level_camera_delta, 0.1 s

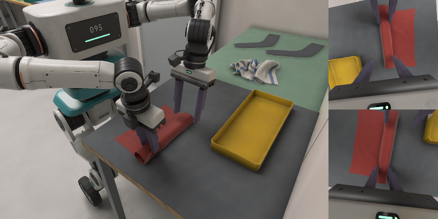R -57 481 440, 10 99 12, 77 0 -64, 32. L 61 446 540, -10 99 -12, -77 0 64, 68. Base. Camera 514, -2 62 78, 100 3 0

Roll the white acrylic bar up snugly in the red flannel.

R501500498493501492490 L506500495 B500500500
